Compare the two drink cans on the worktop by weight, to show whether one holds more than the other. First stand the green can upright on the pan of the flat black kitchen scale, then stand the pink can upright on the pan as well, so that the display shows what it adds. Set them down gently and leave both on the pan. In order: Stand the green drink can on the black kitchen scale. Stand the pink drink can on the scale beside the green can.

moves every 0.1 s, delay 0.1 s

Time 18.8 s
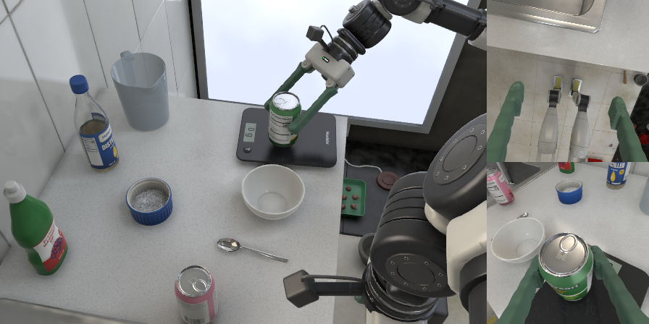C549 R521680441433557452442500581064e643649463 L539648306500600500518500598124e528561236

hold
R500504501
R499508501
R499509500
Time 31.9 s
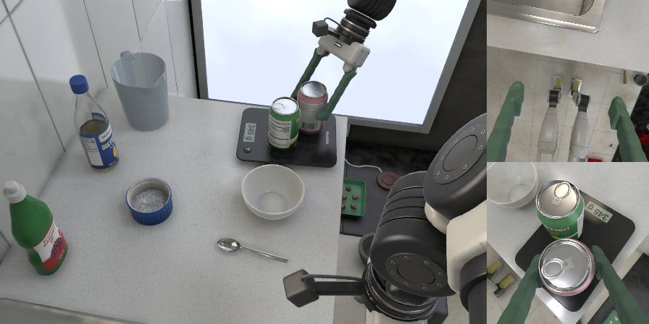C549 R538685454456582464436500577065e645609473 L539648307500600500518500598124e528561236

hold
R500502500500500500529
hold
hold
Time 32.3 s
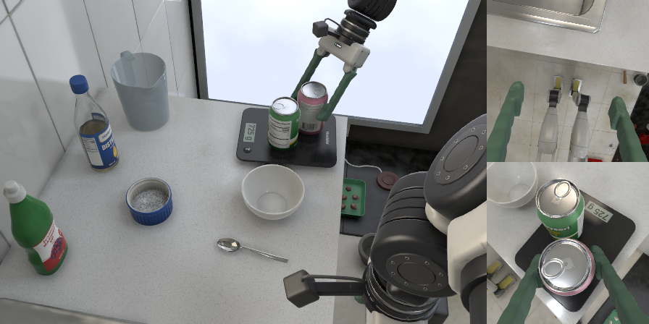C549 R538685454456582464436500577065e645609473 L539648306500600500518500598124e528561236

hold
hold
hold
hold
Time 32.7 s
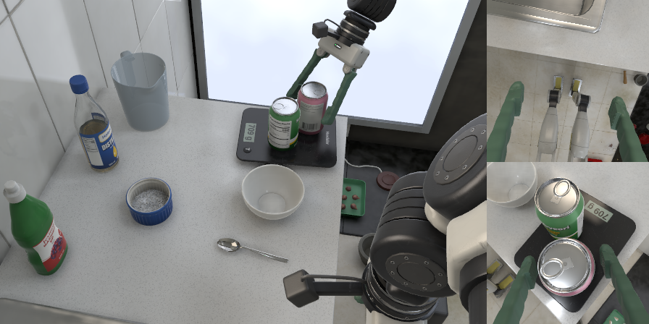C549 R538686454456582464436500577094e645609473 L539648306500600500518500598124e528561236

hold
R501497501
R503493502
R507485505
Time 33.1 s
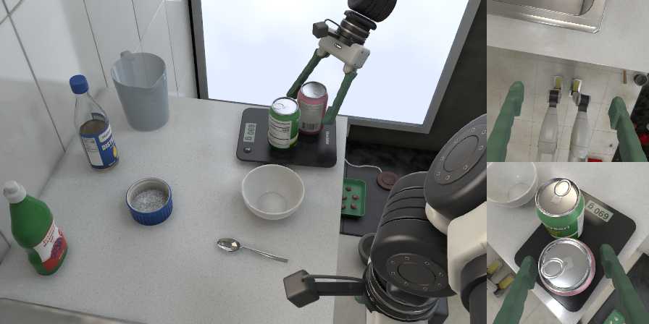C549 R538686454456582464436500577094e645609473 L539648306500600500518500598124e528561236

R512476509
R516467512
R518461511
R520458505
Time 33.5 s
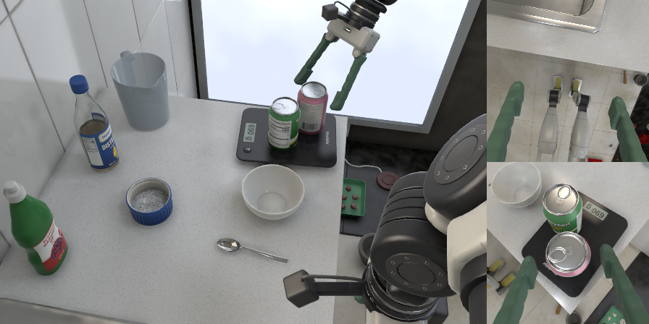C549 R543676458455582464437499577094e650605473 L539648306500600500518500598124e528561236

R522458497
R522461491
R519465488
R515473488e508498498
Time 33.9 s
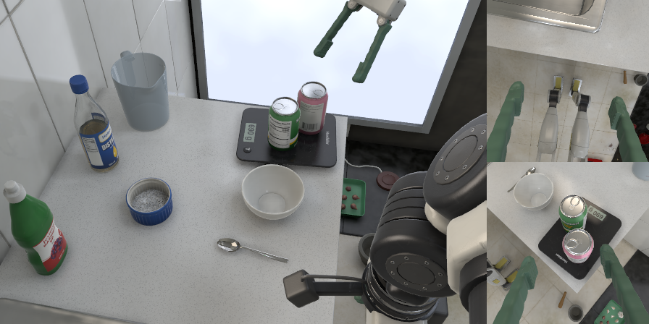C549 R552658458455582464437499577094e658600472 L539648306500600500518500598124e528561236

R509483492e503502499
R504491496
R502498498
hold
